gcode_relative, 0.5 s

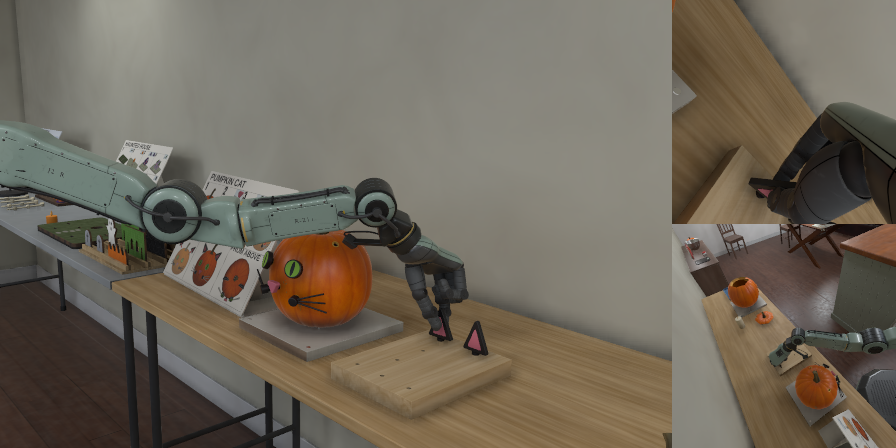R 927 -5 822, 18 -25 -95, 80 60 0, 0, tips 19 45 148, 22 67 150, 8 53 85, -13 48 76. Base. Camera 661 -1173 1244, 6 98 -20, 100 -6 1

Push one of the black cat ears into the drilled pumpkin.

G91 G1 X-4.4 Y9.6 Z43.3 A0.5 B0.4 C1.1 S0.0
M100 (thumb) 1.0 1.4 0.5
M100 (index) -0.1 -1.4 0.7
M100 (middle) 0.0 0.1 -6.7
M100 (ring) 0.0 1.1 -4.8
